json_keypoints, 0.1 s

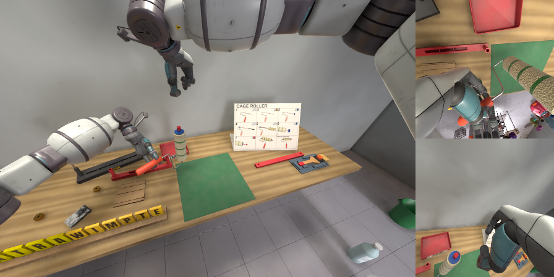R 733 17 1263, 9 0 -100, 86 -51 8, 18, tips 24 31 134, 26 85 135, 9 55 93. L 665 166 987, -76 -64 -10, -7 -8 99, 20, tips 22 -37 153, 31 -78 155, 6 -78 154. Base. Camera 204 -11 1451, 78 -10 -62, -13 -99 0
{"right": {"points": [721.9, 16.9, 1382.3, 716.2, 26.4, 1261.3, 748.9, 6.8, 1264.3], "thumb": [23.8, 30.9, 133.7], "index": [25.7, 84.5, 135.2], "middle": [8.9, 54.6, 92.6]}, "left": {"points": [756.3, 243.0, 999.5, 663.3, 164.9, 1007.5, 666.0, 168.0, 967.4], "thumb": [22.1, -37.3, 153.0], "index": [30.9, -78.2, 154.7], "middle": [5.7, -77.8, 154.4]}, "base": [0.0, 0.0, 0.000]}

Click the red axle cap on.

{"right": {"points": [718.9, 17.3, 1403.3, 713.2, 26.8, 1282.3, 745.9, 7.2, 1285.3], "thumb": [23.9, 30.6, 133.6], "index": [25.3, 84.3, 135.2], "middle": [8.9, 54.7, 92.1]}, "left": {"points": [770.2, 189.9, 1002.0, 677.1, 113.2, 999.3, 679.1, 115.7, 974.6], "thumb": [20.4, -67.4, 142.2], "index": [29.0, -55.9, 146.6], "middle": [6.1, -66.1, 149.5]}, "base": [0.0, 0.1, 0.000]}
